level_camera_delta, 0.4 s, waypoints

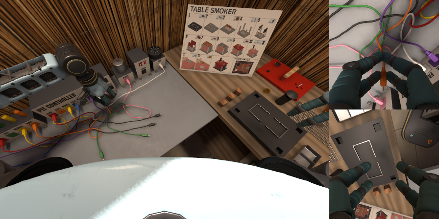R 421 330 145, 0 100 0, -95 0 -30, 40, tips 18 -28 131, 19 28 131, -19 28 131, -19 -29 131. L -258 460 279, 0 100 1, -95 0 31, 0, tips 19 1 130, 19 -7 132, -19 -11 130, -19 9 129. Base. Head 0 63. Camera 544, 0 89 45, 100 0 0

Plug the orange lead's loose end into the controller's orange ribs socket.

R500500500500500500501i500500500m500500500r500499500 L407500442499441501500t500465468i500549443m500547453r500455454 B500500500
